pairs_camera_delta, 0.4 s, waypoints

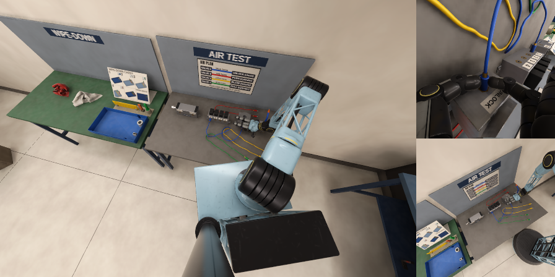R 310 -105 1328, -66 -2 75, -67 -44 -60, 11, tips 0 -20 157, 30 123 158, 0 14 159, -30 123 159. Camera 1183, 0 -45 -89

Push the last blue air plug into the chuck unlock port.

position x=+5 y=-5 z=-35 rotation rx=-0.4 ry=+0.0 rz=+0.8 grip=+24 thumb thumb_x=+0 thumb_y=-13 thumb_z=+2 index index_x=+0 index_y=+5 index_z=-5 middle middle_x=+0 middle_y=+13 middle_z=+1 ring ring_x=+0 ring_y=+1 ring_z=+0
